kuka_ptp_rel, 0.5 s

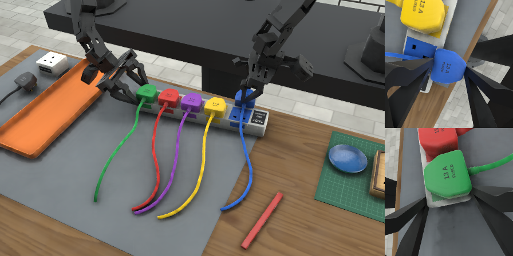R joints 36 36 101 58 39 75, 391 -91 791, -7 60 -79, 99 12 -1, 60. L joints 45 15 121 15 33 134, 313 172 824, 5 -25 -97, -98 -18 0, 48. Camera 997 360 1384, -64 -32 -70, -43 90 -2

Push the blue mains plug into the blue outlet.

R: GRIP(49.5)
L: PTP_REL {A1 -8.92, A2 -1.27, A3 12.73, A4 63.73, A5 -7.28, A6 -69.96}
L: GRIP(46.2)
